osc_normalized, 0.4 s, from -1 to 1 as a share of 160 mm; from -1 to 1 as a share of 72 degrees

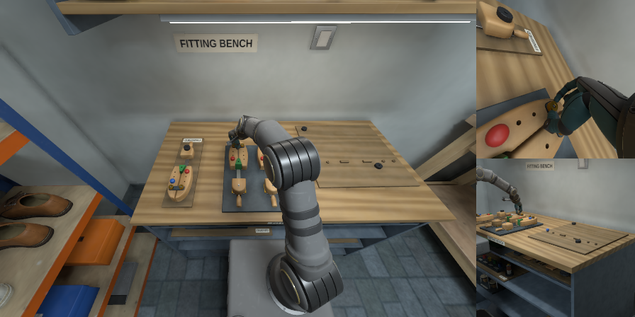R 582 178 61, -1 -2 -100, 90 44 -1, 11, tips 13 22 91, 15 54 93, 6 38 53. Base. Head 0 49. Camera 17 159 623, 65 0 -76, 0 -100 0

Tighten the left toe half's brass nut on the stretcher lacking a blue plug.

[0.005, 0.000, -0.014, 0.009, -0.003, 0.387, 0.70, 0.007, 0.002, 0.000, -0.007, 0.011, -0.006, 0.000, -0.013, 0.040, 0.000, 0.000, 0.000, 0.000, 0.000]
